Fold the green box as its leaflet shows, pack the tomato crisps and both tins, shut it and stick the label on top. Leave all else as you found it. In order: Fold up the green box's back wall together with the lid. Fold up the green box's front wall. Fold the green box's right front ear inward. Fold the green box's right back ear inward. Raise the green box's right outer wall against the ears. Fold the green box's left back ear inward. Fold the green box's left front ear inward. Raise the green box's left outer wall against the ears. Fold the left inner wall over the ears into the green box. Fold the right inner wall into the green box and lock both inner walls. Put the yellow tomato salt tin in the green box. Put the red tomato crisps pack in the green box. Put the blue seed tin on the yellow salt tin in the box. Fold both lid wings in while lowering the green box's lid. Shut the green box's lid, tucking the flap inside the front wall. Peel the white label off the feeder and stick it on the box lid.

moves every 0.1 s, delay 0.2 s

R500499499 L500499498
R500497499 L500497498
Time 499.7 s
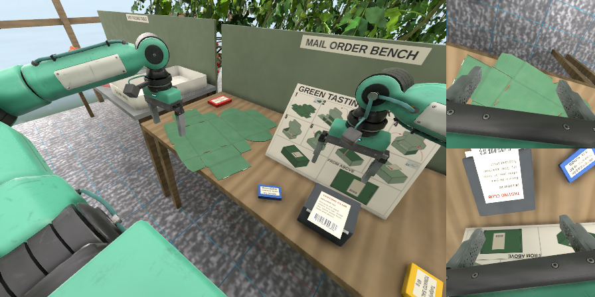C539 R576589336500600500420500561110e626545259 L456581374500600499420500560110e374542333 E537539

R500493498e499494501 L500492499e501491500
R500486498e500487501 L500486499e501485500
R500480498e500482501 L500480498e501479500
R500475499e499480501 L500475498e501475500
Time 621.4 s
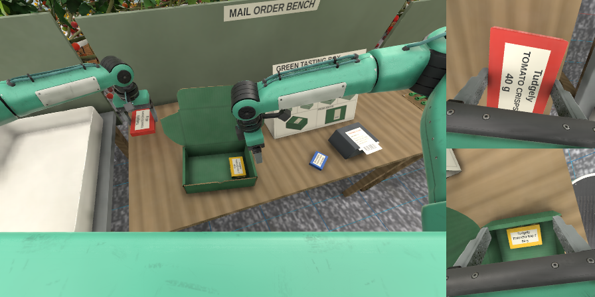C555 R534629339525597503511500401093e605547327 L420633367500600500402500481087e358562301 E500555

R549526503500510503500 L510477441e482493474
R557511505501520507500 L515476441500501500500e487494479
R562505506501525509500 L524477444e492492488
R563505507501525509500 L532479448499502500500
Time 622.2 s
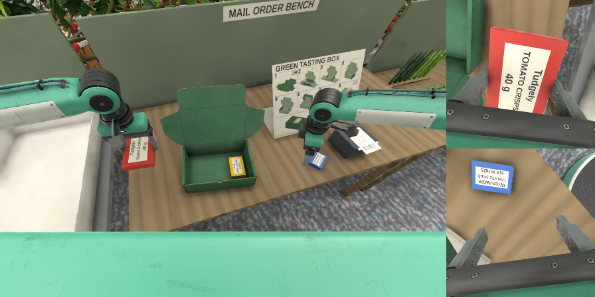C555 R584642345506600497454500411101e645556291 L444619327500600500401500485087e354558296 E500555

R535503505503515504500e513505475 L560514507
R512499501e504500492 L558517511500502500500
L555523513
L550527512500501499500
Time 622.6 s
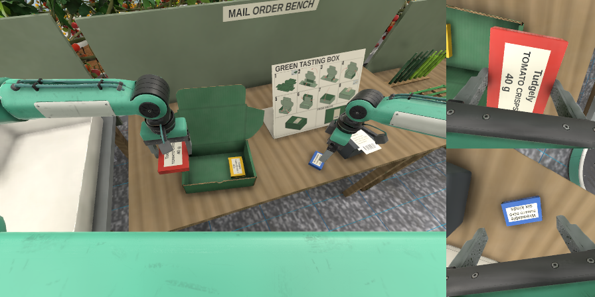C555 R596642347500600500439500421101e651556279 L469625330498600499401498487087e375560318 E500555

L537534508
L522540504501501499500
L509543501e512522503
L501544500
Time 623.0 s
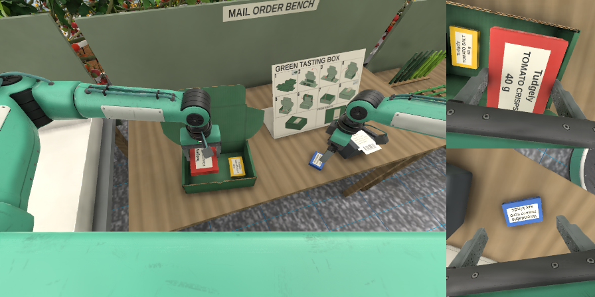C555 R596642347500600500439500421101e651556278 L483638333499600499401499488087e391569327 E500555

L498541500
L498536500
L499528499
L499519499500500500510
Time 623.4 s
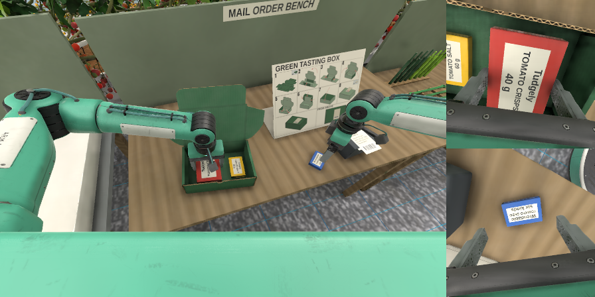C555 R596642347500600500439501421101e651556279 L484657333499600499401499488087e394579326 E500555

L499510499
L499504500
L499500500
L499496499
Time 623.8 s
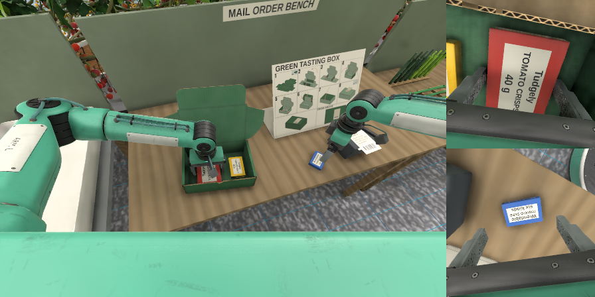C555 R596642347500600500439501421101e651556279 L484662333499600499401499488097e395582326 E500555

L499485499
L499473499e498484503
L499464499e498478504
L500459498
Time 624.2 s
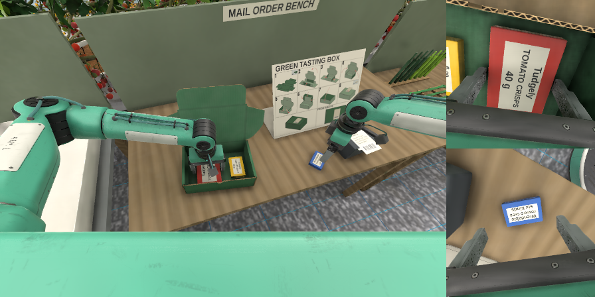C555 R596642347500600500439501421101e651556279 L484656333499600500401499488097e394579326 E500555

L500456498
L499458499
L499473499
L499490499
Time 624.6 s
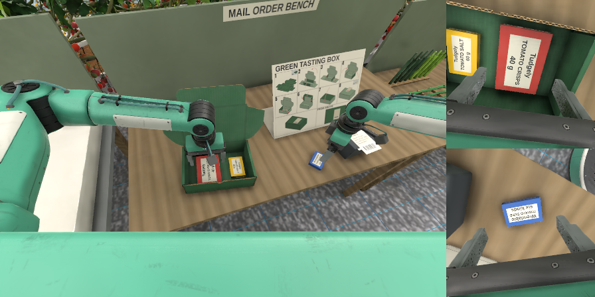C555 R596642347500600500439501421101e651556279 L484638333499600500401499488097e392569327 E500555

hold
hold
hold
hold
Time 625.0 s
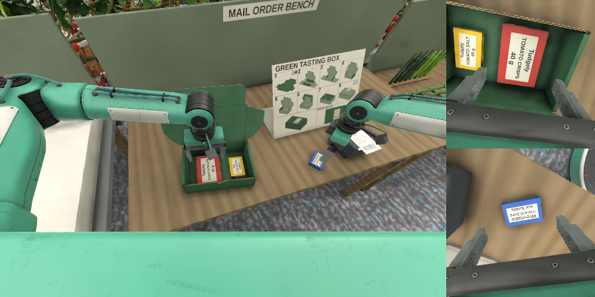C555 R596642347500600500439501421101e651556279 L484635333499600499401499488097e392568327 E500555

R498499499 L498500499
R497499500 L497501500
hold
R499498499
hold
R500500499
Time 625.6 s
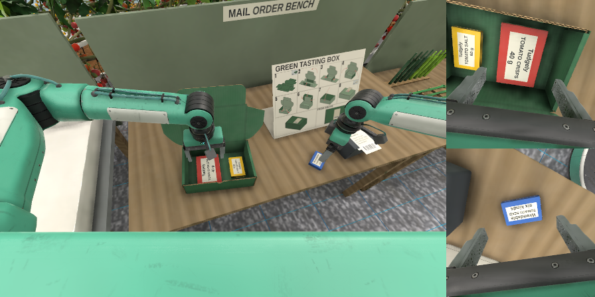C555 R595642347501600500439501421101e651556279 L484636334499600499401499488097e392568327 E500555

R498512499
R497526499500499500500 L499499499
R497531499
R498528499500499500500
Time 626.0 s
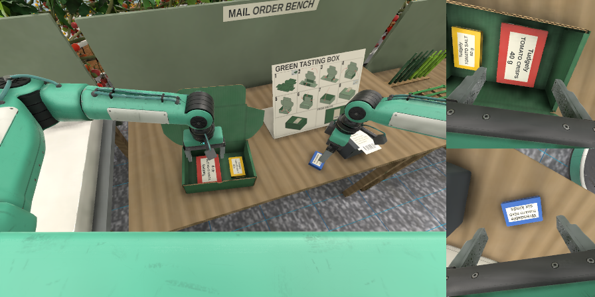C555 R595646347501600500439501421101e650558281 L484636334499600499401499488097e392568327 E500555

R498524498
R499520498501500500468e495504509
R499513499e496503507
R499505500e498501504
